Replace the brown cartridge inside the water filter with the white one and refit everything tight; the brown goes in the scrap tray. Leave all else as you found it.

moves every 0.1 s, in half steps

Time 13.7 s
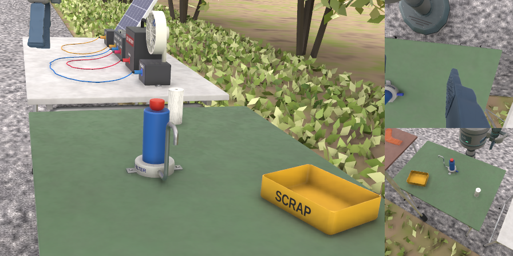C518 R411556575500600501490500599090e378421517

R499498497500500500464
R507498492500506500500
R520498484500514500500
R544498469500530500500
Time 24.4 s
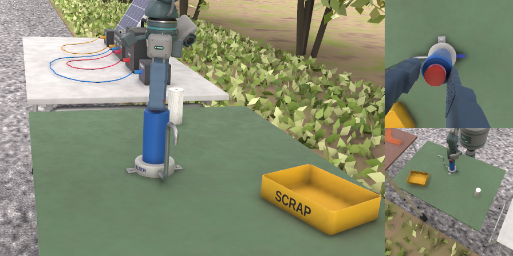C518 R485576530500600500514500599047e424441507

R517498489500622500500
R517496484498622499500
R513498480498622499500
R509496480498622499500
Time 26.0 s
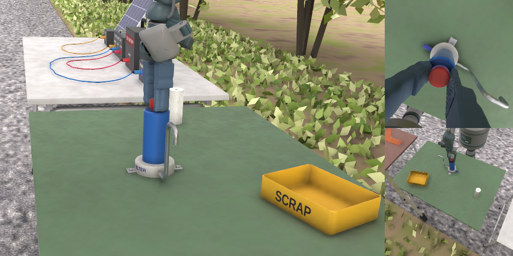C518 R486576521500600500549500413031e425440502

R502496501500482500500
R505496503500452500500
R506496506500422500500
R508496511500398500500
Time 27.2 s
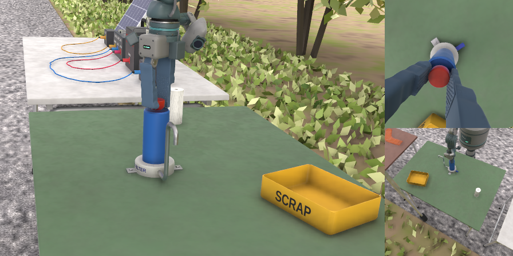C518 R486576528501600500544500590031e424441506

R482494504501378503500
R479494500501378503500
R481494497501378503500
R481494492501378503500
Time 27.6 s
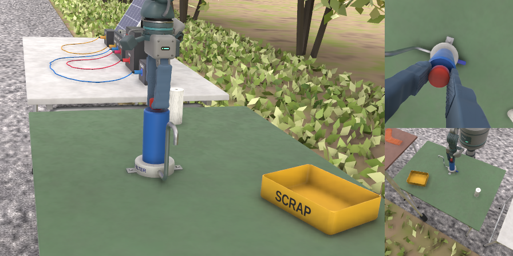C518 R482576529501600500458501591031e423440506

R483494489501378503500
R487494486501378503500
R488494484501378503500
R492492482501378503500
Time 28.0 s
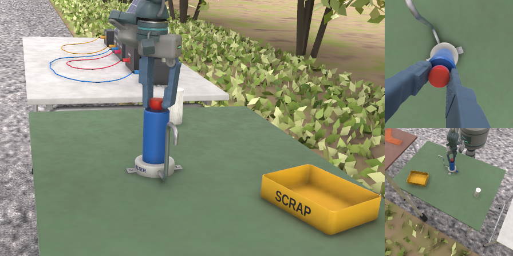C518 R480576526501600500403501525031e421438505

R496492482501378503500
R501492482499378502500
R502492483499378502500
R507492483499378502500
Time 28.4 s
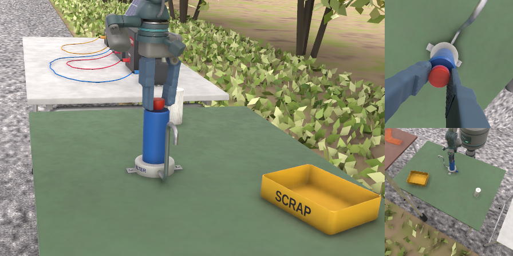C518 R480576523500600501414501450031e422438503

R509492487499378502500
R513492489500378500500
R513492493498388499500
R511492497499406497500
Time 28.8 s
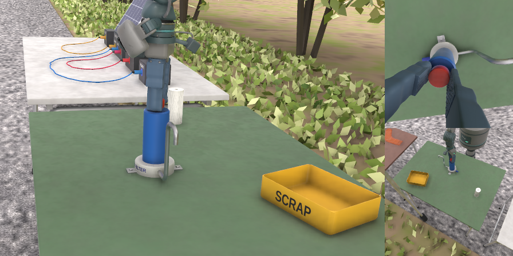C518 R483576521499600500490500400031e423439502

R508492498501436498500
R503492499501470498500
hold
hold
R498498499500500500500
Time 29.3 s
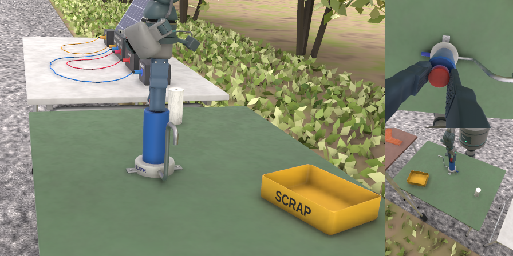C518 R484576521500600500511500401031e424439502

hold
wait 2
R498498499500500500516
hold
hold
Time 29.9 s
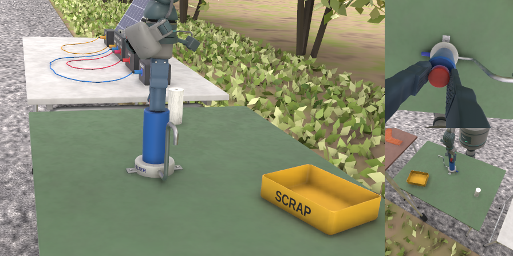C518 R484576521499600500511500401035e424440502

hold
hold
hold
R498498499500502500500
R494496494501526498500
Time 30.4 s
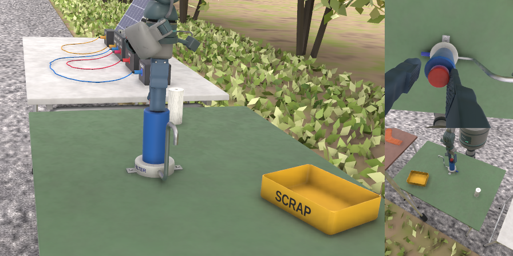C518 R484576521499600500511500401047e424440502

R490496490501556498500
R483496493500586500500
R479498500500608500500
R479498509498620499500
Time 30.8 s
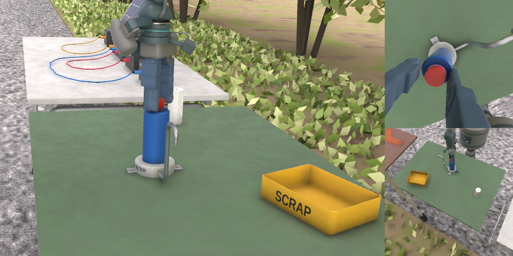C518 R482576520500600500455500410047e422438501

R482498513498622499500
R484498517499622502500
R490498519500622500500
R496498520500622500500
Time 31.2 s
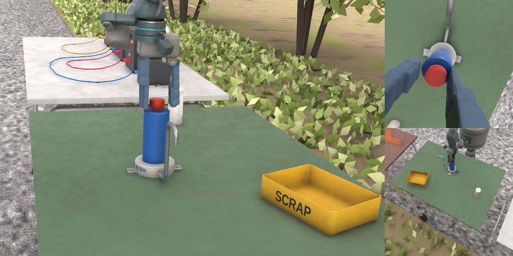C518 R479576524500600500402500478047e421438503

R498496521500622500500
R503496520500622500500
R508498518500622500500
R515498515500622500500
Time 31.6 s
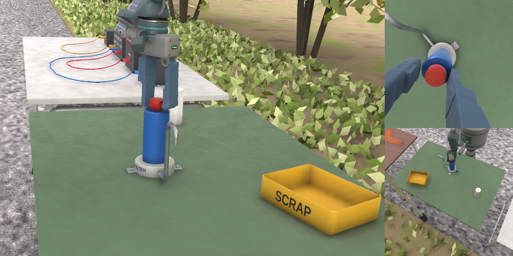C518 R480576529500600500429500570047e421439506

R516498513498622499500
R519498508499622497500
R519496503499622497500
R520496497501622498500
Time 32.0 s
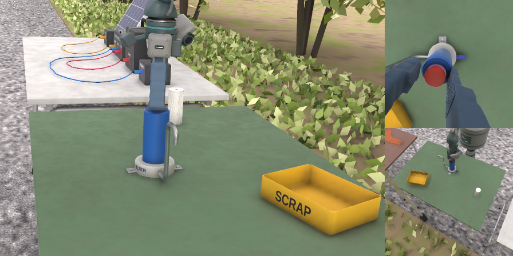C518 R484576530500600500510500600047e423441507

R520498493500622500500
R518498487500622500500
R516498483498622499500
R510496481498622499500
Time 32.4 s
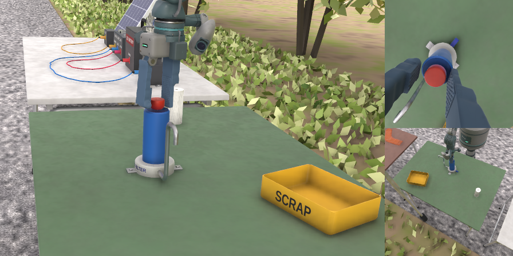C518 R488576528500600500583500555047e425442505

R507496479498622499500
R503496477498622499500
R500498475498620499500
R494498477498620499500
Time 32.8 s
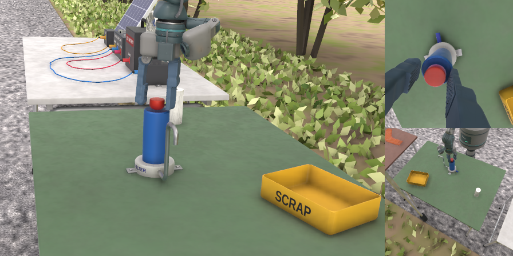C518 R489576523500600500596500471047e426442503

R488498480498620499500
R483498486500608500500
R481498494500588500474
R487498500499554502500
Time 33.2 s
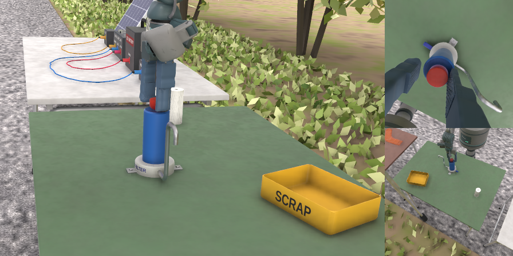C518 R486576521500600500557500418047e425440502

hold
R498496499500504500500
hold
hold
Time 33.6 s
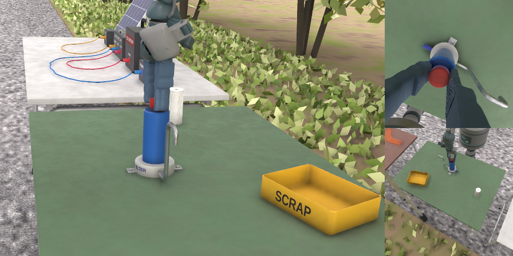C518 R486576522500600500549500413031e424440502

R499496497500496500500
R502496501500474500500
R505496503502444501500
R507496508502414501500
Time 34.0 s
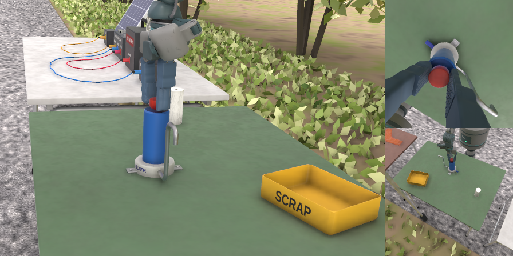C518 R486576522500600500565500424031e425441502

R508496511503392499500
R504496514503380499500
R501496514502378501500
R499496515502378501500
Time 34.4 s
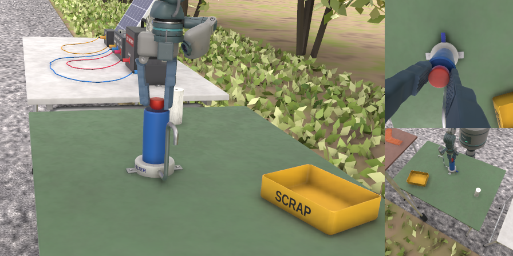C518 R488576525501600499600499507031e425441504

R494496515504378502500
R491494513504378502500
R487494511501378503500
R486494509501378503500
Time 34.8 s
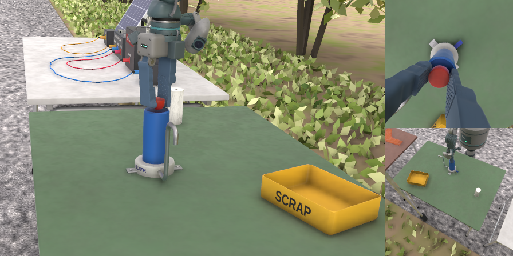C518 R486576528501600500557500582031e424441505

R484494505501378503500
R483494502501378503500
R482494499501378503500
R482494495501378503500
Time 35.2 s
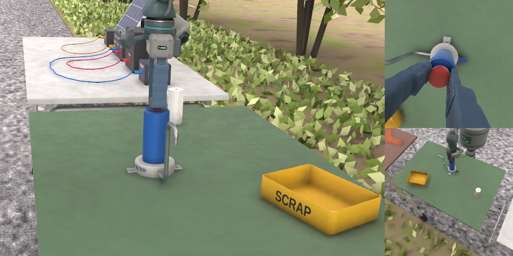C518 R483576529500600500473500596031e423440506

R484494491502378501500
R486494488502378501500
R487494486502378501500
R491494484502378501500
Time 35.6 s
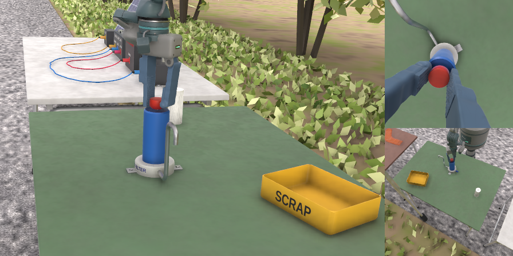C518 R480576527501600500408501540031e421438505

R493492483502378501500
R498492483501378503500
R501492482499378502500
R504492484499378502500
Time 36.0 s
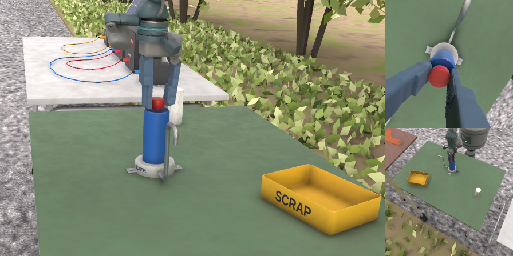C518 R480576523501600500411501454031e421438503

R508492486499378502500
R511492488500378500500
R512492491500380500500
R512492495500392500500
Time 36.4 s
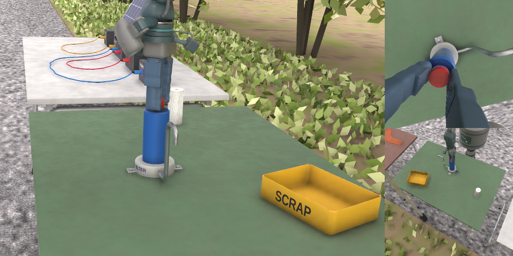C518 R483576521500600500478500402031e423438502

R511492497500412500500
R505492498500446500500
hold
R498492499501496498500
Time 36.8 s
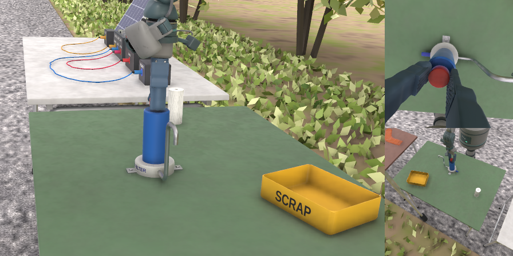C518 R484576521500600500511500401031e423439502

hold
R498492499500500500500
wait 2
R498498499
hold
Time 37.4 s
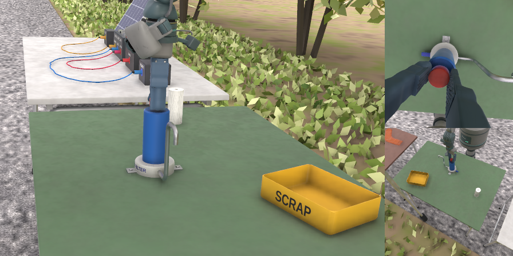C518 R484576521500600500511500401031e423439502

hold
hold
R498498499500500500516
hold
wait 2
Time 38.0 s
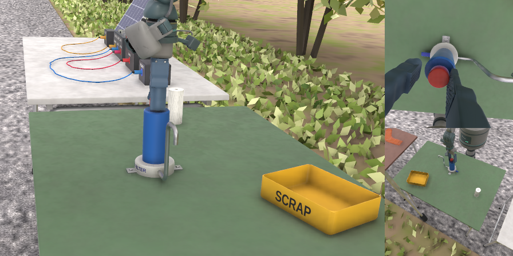C518 R484576521500600500511500401047e424439502

hold
R494496494500520500500
R490496490500550500500
R484496491500580500500
